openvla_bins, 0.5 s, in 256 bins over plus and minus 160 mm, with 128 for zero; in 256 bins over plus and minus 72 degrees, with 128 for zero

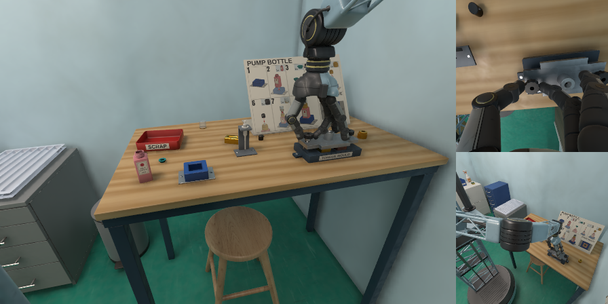R 245 -59 667, 4 89 45, 100 -5 1, 25, tips 0 -25 176, 30 98 175, 0 23 178, -30 97 176. Base. Camera 338, -4 -89 -45

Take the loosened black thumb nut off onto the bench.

123 102 117 128 123 125 16 128 128 128 128 125 129 128 128 128 128 125 129 128 128 128
